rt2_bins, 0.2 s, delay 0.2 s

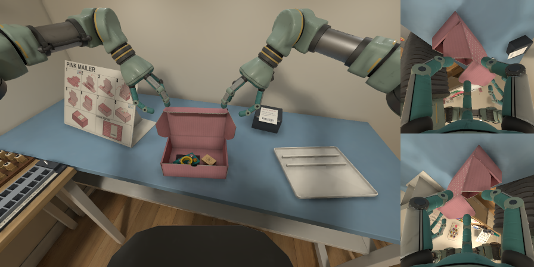R 563 -103 237, -5 50 -86, -99 -12 -1, 61, tips 0 -39 147, 34 19 146, -34 19 147. L 577 127 237, -10 -49 -86, 97 -23 2, 60, tips 0 38 147, 33 -19 147, -33 -19 147. Base. Head 0 41. Camera 111 0 519, 75 0 -66, 0 -100 0

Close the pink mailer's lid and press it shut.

0 126 131 115 124 135 128 145 128 128 128 128 128 128 128 128 128 128 126 120 128 130 128 147 128 128 128 128 128 128 128 128 128 128 128 128 128 128
